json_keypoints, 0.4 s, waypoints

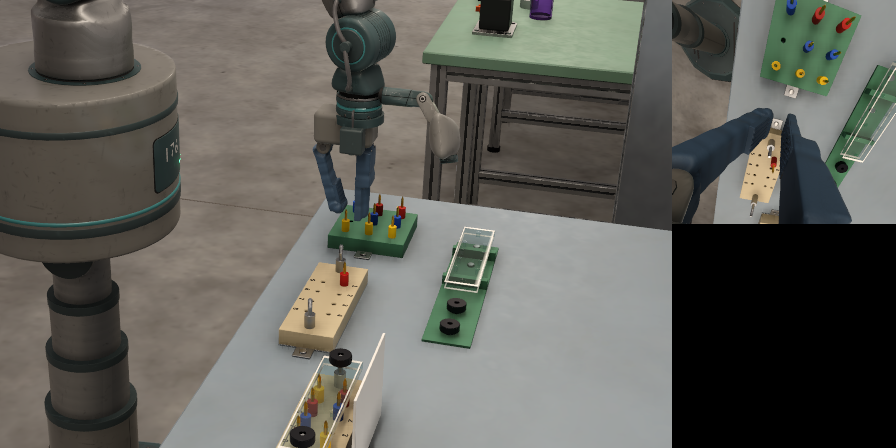R 482 -181 90, 1 -1 -100, 99 -14 1, 16. Camera 601 -1638 752, -9 90 -43, 99 11 3
{"arm": {"points": [480.9, -180.1, 210.2, 464.7, -178.7, 90.0, 499.8, -183.8, 90.4]}}

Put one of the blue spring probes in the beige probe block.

{"arm": {"points": [478.1, -41.3, 196.8, 461.1, -38.8, 76.7, 496.3, -43.9, 76.9]}}
